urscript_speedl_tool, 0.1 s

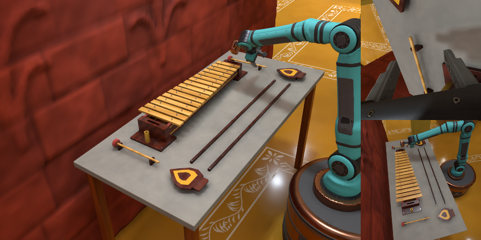R 390 908 1914, 38 76 53, -45 65 -61, 67. Base. Camera 1800, -3 56 83, 100 5 0

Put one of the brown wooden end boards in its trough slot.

speedl(in_tool([0.146, -0.017, 0.070, 0.69, 0.00, 0.00]), a=5)
rq_move(99)
set_base([0.000, 0.000, 0.00])
